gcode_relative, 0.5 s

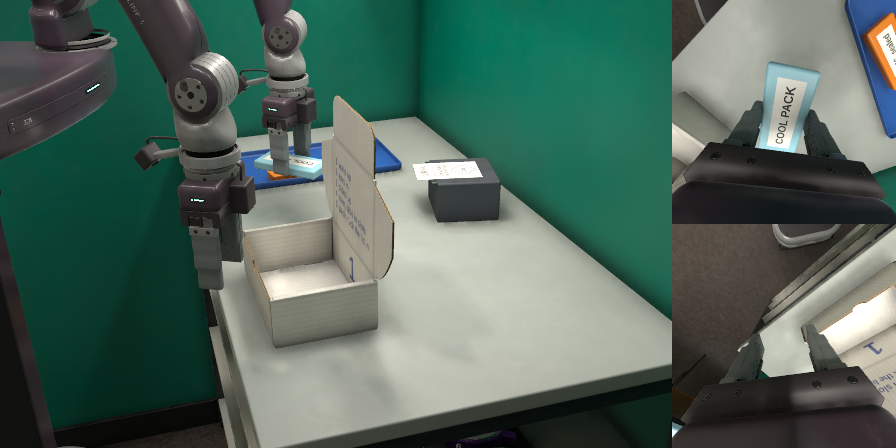R 449 -188 142, -1 0 -100, -2 100 0, 60. L 408 244 112, -1 1 -100, 28 96 1, 58. Base. Camera 796 -954 585, -23 87 -43, 97 24 -4

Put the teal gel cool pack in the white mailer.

T1 G91 G1 X-0.1 Y-0.3 Z0.0
T2 G91 G1 X-1.2 Y-117.2 Z3.9 A-0.2 B-0.1 C-17.5 S52.9
